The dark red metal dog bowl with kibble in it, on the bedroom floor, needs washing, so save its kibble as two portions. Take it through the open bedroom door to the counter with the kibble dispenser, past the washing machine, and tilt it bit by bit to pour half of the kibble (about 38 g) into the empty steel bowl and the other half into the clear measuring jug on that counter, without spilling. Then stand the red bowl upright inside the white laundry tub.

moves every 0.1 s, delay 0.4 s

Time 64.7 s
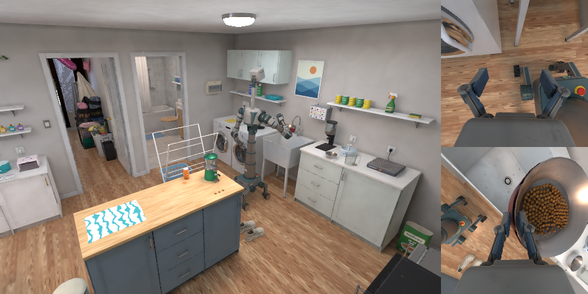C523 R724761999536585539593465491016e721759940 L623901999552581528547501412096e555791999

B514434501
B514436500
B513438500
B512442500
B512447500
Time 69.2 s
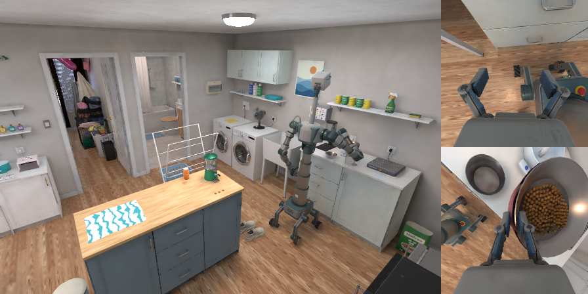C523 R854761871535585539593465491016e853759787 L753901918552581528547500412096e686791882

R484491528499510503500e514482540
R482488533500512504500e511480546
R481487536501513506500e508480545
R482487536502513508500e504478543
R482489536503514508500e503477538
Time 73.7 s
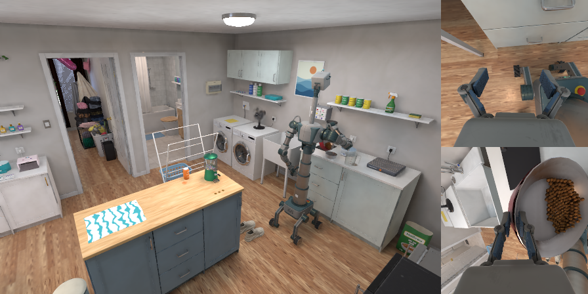C523 R833759937502581559532555423016e849749837 L753901918552581528547500412096e686791882

R506496489506500504500
R505496491505500503500
R504496493504500503500
R503497494503500502500e502503489
R502497495503500502500e502502491
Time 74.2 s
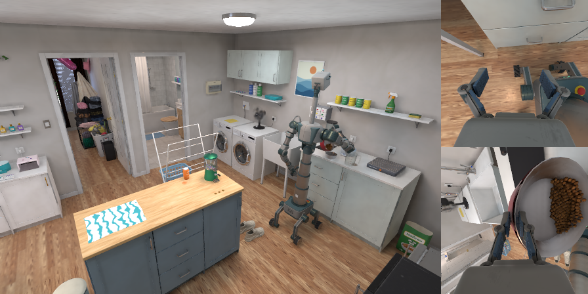C523 R837758932495572569526568431016e851756825 L753901918552581528547500412096e686791882

R502497494503500502500e501503491
R502497494503500502500
R502497494503500502500
R502498494503500502500
R502498494503500502500
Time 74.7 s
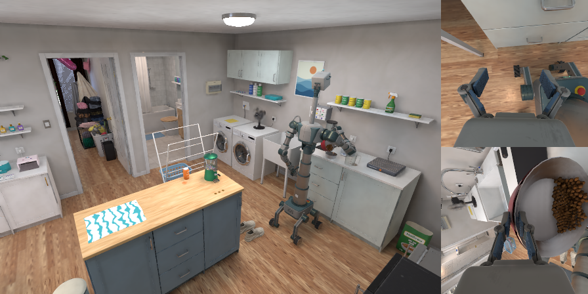C523 R839757929492567574523573436016e851758820 L754901918552581528547500412096e686791882

R502497494503500502500
R502497495502500502500
R502498495502500502500
R503498495503500501500
R502497494503500501500
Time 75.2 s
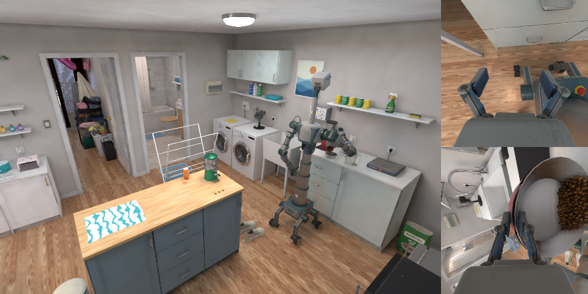C523 R841757927489562578520578441016e851761814 L753901918552581528547501412096e686791882

R501497495502500502500
R500498497
R500498498
R500498499501500500500
hold
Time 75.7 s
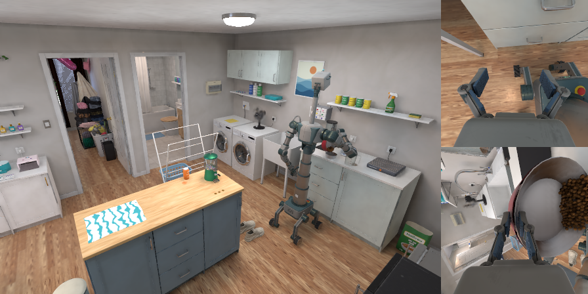C523 R842757925488558580518581444016e850762811 L753901918552581528547501412096e686791882

hold
R499497498
hold
hold
hold
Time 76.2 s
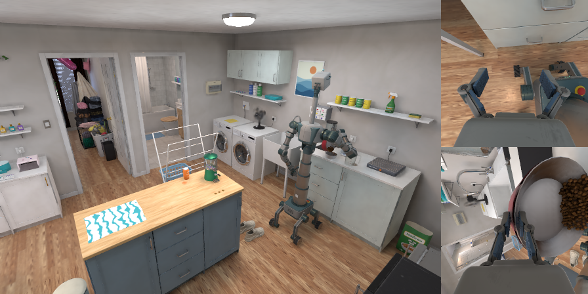C523 R843757924487557581517582445016e850763810 L753901918552581528547501412096e686791882

hold
R500496492503500502500
R502494485507500505500
R502494482509500506500
R502495483508500505500
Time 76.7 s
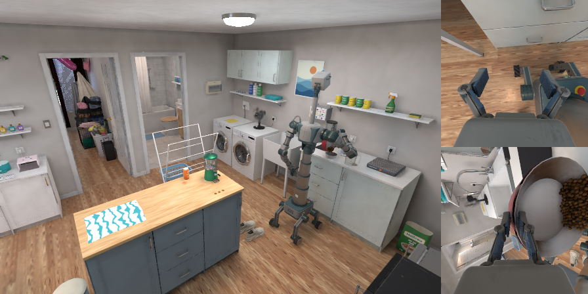C523 R843757924487557581517582445016e850763810 L753901918552581528547501412096e686791882

R501496489505500503500
hold
hold
R498498502499500500500
R492500509494500496500
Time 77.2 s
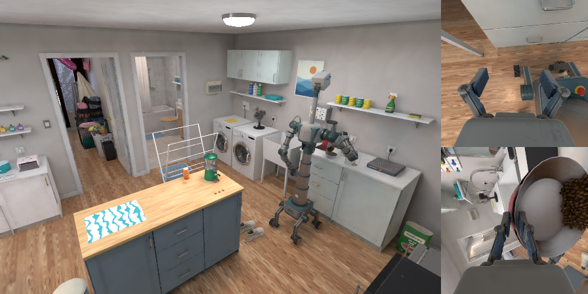C523 R844755917483546587510589455016e848767800 L753901918552581528547501412096e686791882

R487503515490500493500
R489501512493500495500
hold
R498498499500500500500
hold
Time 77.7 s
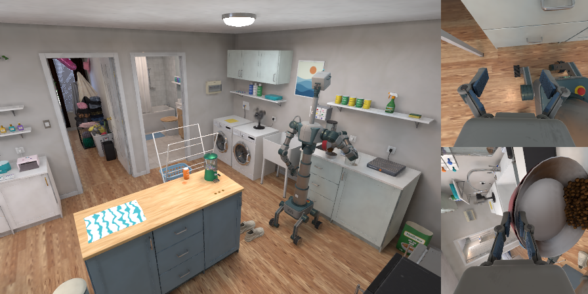C523 R842757921486553583515584448016e849765806 L754901918552581528547501412096e686791882

hold
hold
hold
hold
hold
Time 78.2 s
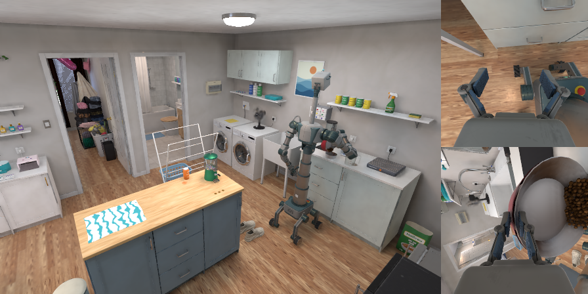C523 R840757922487555582516583447016e849764808 L753901918552581528547501412096e686791882

hold
hold
R506495489506500504500
R512492480511500508500
R510494483508500505500
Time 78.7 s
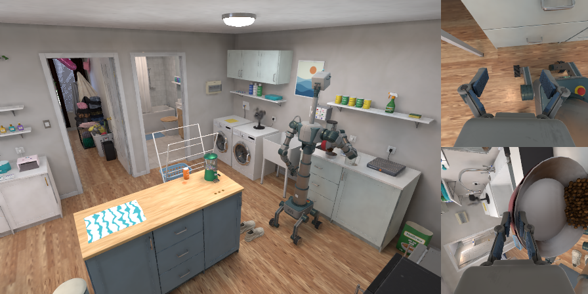C523 R840757922487555582516583447016e849764807 L753901918552581528547501412096e686791882

R504496493503500501500
hold
R498498503499500500500
R491501511493500496500
R485503518489500492500
